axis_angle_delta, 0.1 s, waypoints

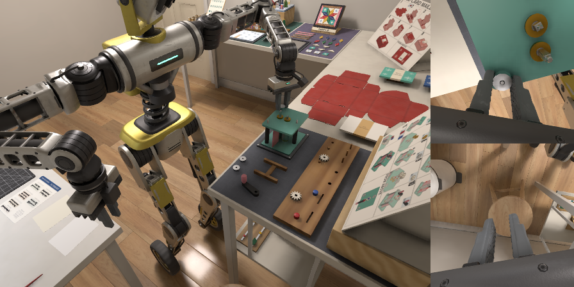R 301 -358 194, 0 0 -100, -50 87 0, 20. L 279 365 123, 0 -1 -100, -40 -92 0, 24. Base. Camera 763 -420 715, -57 50 -65, 71 70 -8

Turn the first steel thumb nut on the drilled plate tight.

right position: 0.0 0.1 0.0; rotation: 0.89 0.24 -0.39 0.3
left position: 0.0 0.0 0.0; rotation: 0.00 0.00 1.00 2.5; gripper: 3.2
base: 0.0 0.0 0.0
